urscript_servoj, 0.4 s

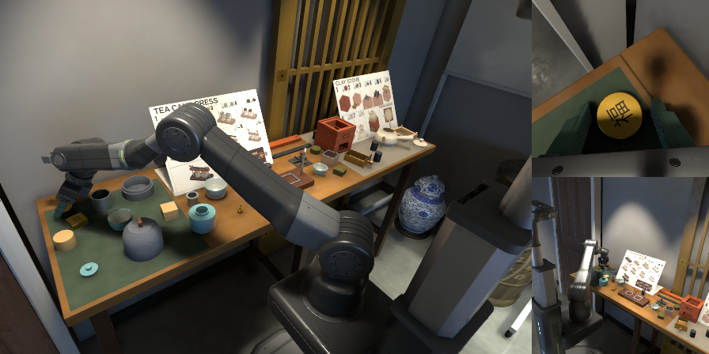R joints -39 68 37 17 46 149, 712 506 822, 26 47 -84, 88 -48 0, 62. Torso joints 378. Base. Camera -211 476 1472, 64 -52 -56, -59 -81 7
servoj([-0.6802, 1.1811, 0.6420, 0.2891, 0.7976, 2.6086])
rq_move(111)
set_torso([0.378])
set_base([0.000, 0.000, 0.0000])

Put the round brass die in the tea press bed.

servoj([-0.6791, 1.1746, 0.6507, 0.2905, 0.7959, 2.6062])
